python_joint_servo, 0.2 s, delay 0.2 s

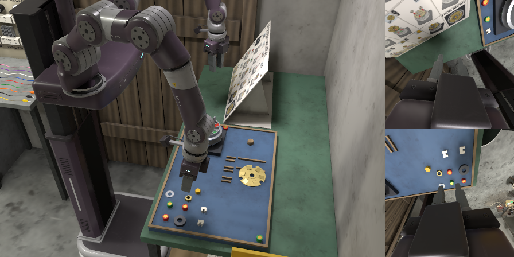R joints 19 45 25 90 -6 30 -14, 402 -317 991, -17 1 -98, 0 -100 -1, 28. L joints 10 28 25 111 0 16 -44, 387 247 1053, 0 0 -100, -57 -82 0, 32. Torso joints 898. Base. Camera 601 -1057 1849, -18 74 -65, 98 22 -2
right.servo_j([0.328, 0.790, 0.437, 1.562, -0.100, 0.520, -0.236])
right.gripper.move(0.028)
left.servo_j([0.176, 0.497, 0.429, 1.940, -0.008, 0.274, -0.772])
left.gripper.move(0.032)
torso.move(0.898)
base.move(0.000, 0.000, 0.000)

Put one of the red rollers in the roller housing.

right.servo_j([0.330, 0.953, 0.463, 1.450, -0.132, 0.437, -0.205])
left.servo_j([0.176, 0.497, 0.429, 1.940, -0.009, 0.275, -0.771])
